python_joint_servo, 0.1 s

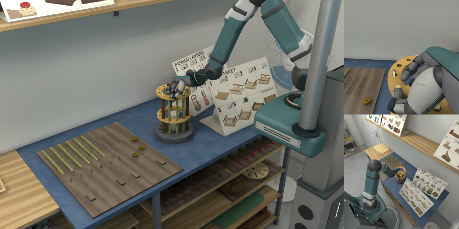R joints -23 29 130 -35 52, 550 248 1081, 23 62 -75, 96 -28 6, 9, tips 18 30 106, 17 65 108, 6 44 72. Torso joints 778. Base. Camera -541 1129 1764, 68 -56 -48, -64 -77 -2
arm.servo_j([-0.403, 0.511, 2.266, -0.607, 0.914])
arm.gripper.move(0.009)
arm.move_thumb(0.018, 0.030, 0.106)
arm.move_index(0.017, 0.065, 0.108)
arm.move_middle(0.006, 0.044, 0.072)
torso.move(0.778)
base.move(0.000, 0.000, 0.000)

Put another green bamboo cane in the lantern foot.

arm.servo_j([-0.404, 0.510, 2.267, -0.607, 0.915])
arm.move_index(0.018, 0.065, 0.107)
arm.move_middle(0.006, 0.044, 0.074)
